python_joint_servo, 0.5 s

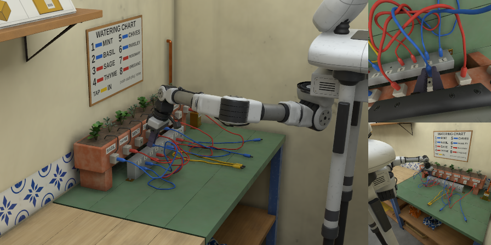R joints -60 102 95 94 -90 -69 -36, 839 125 133, 33 1 -94, -1 100 1, 12. Torso joints 602. Base. Camera -127 1947 928, 39 -86 -33, -91 -41 1
arm.servo_j([-1.051, 1.774, 1.656, 1.645, -1.565, -1.202, -0.630])
arm.gripper.move(0.012)
torso.move(0.602)
base.move(0.000, 0.000, 0.000)

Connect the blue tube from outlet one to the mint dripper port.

arm.servo_j([-1.016, 1.767, 1.657, 1.618, -1.544, -1.194, -0.652])
arm.gripper.move(0.000)
